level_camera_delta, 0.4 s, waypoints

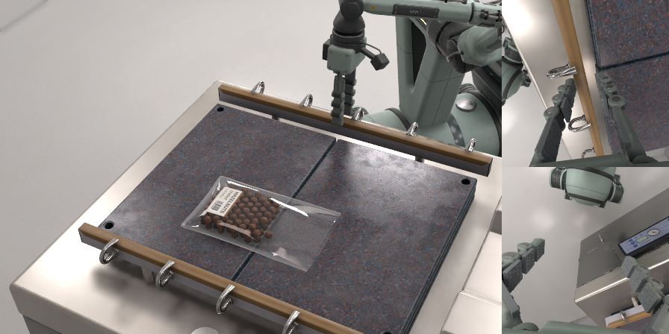R 177 874 1685, 0 100 0, 27 0 -96, 116. L 137 947 1270, -5 100 -8, -48 -10 -87, 34. Camera 1049, -4 65 76, 100 6 0

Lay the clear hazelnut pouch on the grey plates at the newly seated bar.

R500500500 L426493424453505529516
